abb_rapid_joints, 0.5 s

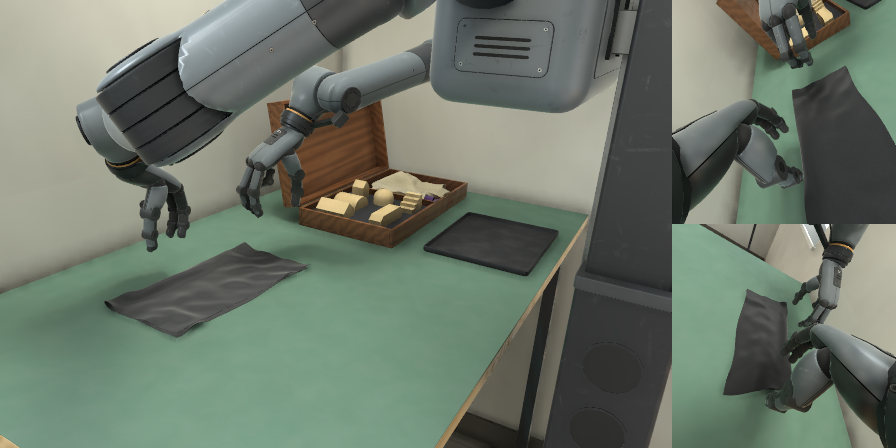R joints 42 55 -72 115 52 -44 11, 476 -55 895, -5 -6 -100, 47 88 -8, 60, tips 17 8 124, 27 85 124, 6 85 124, -13 40 66. L joints 37 44 -51 89 77 -56 -36, 566 128 869, -5 6 -100, -30 95 7, 59, tips 17 -9 124, 27 -85 125, 6 -85 125, -13 -41 66. Torso joints 760. Base. Camera -128 745 1224, 48 -81 -34, -85 -52 4
T_ROB_R: MoveAbsJ [42.1,55.0,-71.8,115.1,52.0,-44.2,10.7], vmax, fine, tool0;
T_ROB_R: g_MoveTo 59.9;
T_ROB_R: Set_thumb [16.8,8.4,123.6];
T_ROB_R: Set_index [27.0,84.7,124.3];
T_ROB_R: Set_middle [5.6,84.8,124.3];
T_ROB_R: Set_ring [-13.1,40.5,66.3];
T_ROB_L: MoveAbsJ [37.0,44.4,-50.7,89.2,76.9,-56.3,-36.2], vmax, fine, tool0;
T_ROB_L: g_MoveTo 59.4;
T_ROB_L: Set_thumb [17.0,-8.8,123.7];
T_ROB_L: Set_index [27.0,-84.6,124.5];
T_ROB_L: Set_middle [5.6,-84.7,124.5];
T_ROB_L: Set_ring [-13.1,-40.5,66.3];
Set_torso [760.4];
Set_base [0.0,0.0,0.0];

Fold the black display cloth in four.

T_ROB_R: MoveAbsJ [44.1,58.4,-74.2,118.6,63.2,-39.6,-7.3], vmax, fine, tool0;
T_ROB_R: g_MoveTo 59.5;
T_ROB_R: Set_thumb [17.0,9.0,123.6];
T_ROB_R: Set_index [26.7,84.9,124.3];
T_ROB_R: Set_middle [5.6,85.0,124.3];
T_ROB_R: Set_ring [-13.4,41.3,65.9];
T_ROB_L: MoveAbsJ [40.0,39.9,-50.5,83.0,86.2,-61.8,-56.4], vmax, fine, tool0;
T_ROB_L: g_MoveTo 59.6;
T_ROB_L: Set_thumb [17.1,-8.7,123.7];
T_ROB_L: Set_index [26.7,-85.3,124.4];
T_ROB_L: Set_middle [5.6,-84.7,124.4];
T_ROB_L: Set_ring [-13.5,-40.4,65.6];
